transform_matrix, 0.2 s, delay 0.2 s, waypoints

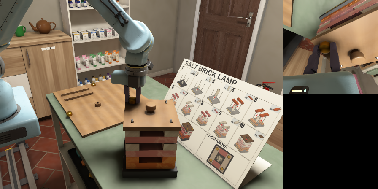R 457 -324 208, 0 0 -100, 68 -73 0, 25. Base. Camera 119 -842 544, 51 73 -46, 83 -56 2
matrix: 0.733 0.680 0.000 0.457 0.680 -0.733 0.001 -0.324 0.000 -0.001 -1.000 0.208; gripper: 0.025
base: 0.000 0.000 0.000

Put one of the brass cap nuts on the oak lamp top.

matrix: 0.991 -0.137 -0.001 0.446 -0.137 -0.991 0.005 -0.329 -0.001 -0.005 -1.000 0.213; gripper: 0.015
